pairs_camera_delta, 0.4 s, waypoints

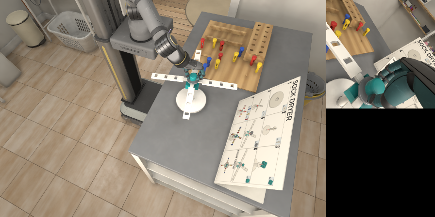R 129 -134 841, 7 49 87, 100 -1 -7, 25, tips 12 19 105, 18 57 105, 3 55 105. Base. Camera 1717, -7 -49 -87

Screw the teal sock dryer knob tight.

position x=+0 y=-1 z=+0 rotation rx=+3.4 ry=+24.9 rz=+44.1 grip=-15 thumb thumb_x=+3 thumb_y=+13 thumb_z=-3 index index_x=-1 index_y=-8 index_z=-2 middle middle_x=+0 middle_y=-2 middle_z=-1 | base forward=+0 left=+0 turn_left=+0.0
